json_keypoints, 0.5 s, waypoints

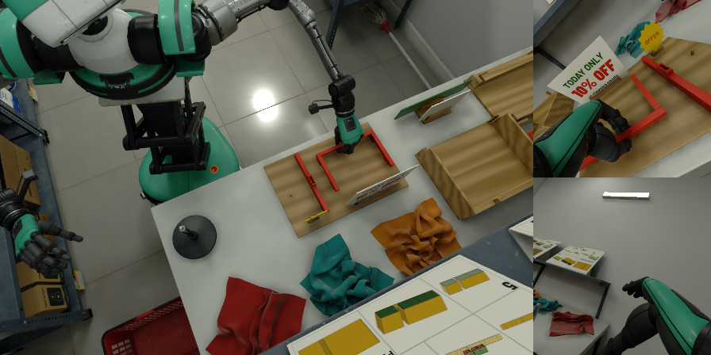R 562 -95 1044, 42 74 -52, 54 26 80, 96, tips 15 -12 123, 21 106 124, 4 106 125, -13 107 122, -28 104 102. L 263 657 834, 1 0 -100, -94 -33 -1, 10, tips 15 -33 125, 24 -57 125, 6 -58 125, -10 -40 66, -21 -39 60. Base. Camera 687 364 1791, -33 3 -94, 9 100 0
{"right": {"points": [511.1, -183.5, 1106.8, 530.4, -109.5, 997.6, 593.2, -79.7, 1090.4], "thumb": [15.0, -12.0, 123.1], "index": [21.1, 105.7, 124.2], "middle": [4.0, 106.2, 125.3], "ring": [-12.5, 106.7, 121.6], "little": [-28.1, 104.4, 102.2]}, "left": {"points": [261.2, 657.4, 953.6, 248.4, 652.2, 833.4, 276.7, 662.3, 833.7], "thumb": [15.2, -32.7, 124.6], "index": [24.3, -57.2, 125.4], "middle": [6.2, -58.3, 124.9], "ring": [-9.7, -40.3, 66.1], "little": [-21.0, -38.7, 60.0]}, "base": [0.0, 0.0, 0.000]}

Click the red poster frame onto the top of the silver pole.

{"right": {"points": [511.0, -183.6, 1106.6, 529.9, -109.7, 997.3, 592.8, -79.7, 1090.0], "thumb": [14.9, -11.9, 123.1], "index": [21.1, 105.6, 124.3], "middle": [3.9, 106.2, 125.3], "ring": [-12.6, 106.7, 121.6]}, "left": {"points": [261.2, 657.3, 991.6, 253.1, 653.9, 871.5, 272.0, 660.6, 871.7], "thumb": [16.4, -48.8, 120.2], "index": [22.1, -52.1, 123.1], "middle": [6.3, -51.0, 122.1], "ring": [-9.7, -40.3, 60.7], "little": [-20.0, -40.0, 54.6]}, "base": [0.0, 0.1, 0.001]}
